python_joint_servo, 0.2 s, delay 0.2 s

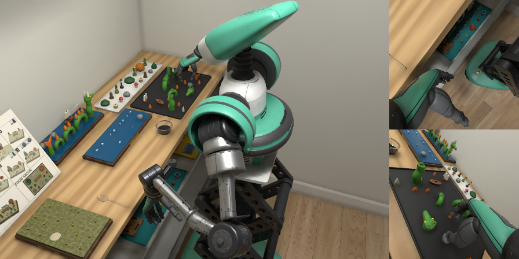R joints -10 56 28 92 85 -71 -45, 422 -506 62, 4 2 -100, 88 48 5, 38, tips 15 20 124, 24 73 125, 6 74 125, -10 40 66, -21 39 59. L joints -34 44 9 140 45 -95 13, 180 268 -28, -61 10 -79, -74 26 61, 96, tips 15 12 123, 21 -106 124, 4 -106 125, -13 -107 122, -28 -104 102. Torso joints 292. Base. Camera -190 1032 1035, 27 -74 -62, -94 -35 1
right.servo_j([-0.179, 0.979, 0.496, 1.605, 1.476, -1.237, -0.784])
right.gripper.move(0.038)
right.move_thumb(0.015, 0.020, 0.124)
right.move_index(0.024, 0.073, 0.125)
right.move_middle(0.006, 0.074, 0.125)
right.move_ring(-0.010, 0.040, 0.066)
right.move_little(-0.021, 0.039, 0.059)
left.servo_j([-0.598, 0.776, 0.151, 2.443, 0.782, -1.649, 0.224])
left.gripper.move(0.096)
left.move_thumb(0.015, 0.012, 0.123)
left.move_index(0.021, -0.106, 0.124)
left.move_middle(0.004, -0.106, 0.125)
left.move_ring(-0.013, -0.107, 0.122)
left.move_little(-0.028, -0.104, 0.102)
torso.move(0.292)
base.move(0.000, 0.000, 0.000)

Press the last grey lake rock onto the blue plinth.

right.servo_j([-0.162, 0.973, 0.488, 1.493, 1.495, -1.237, -0.895])
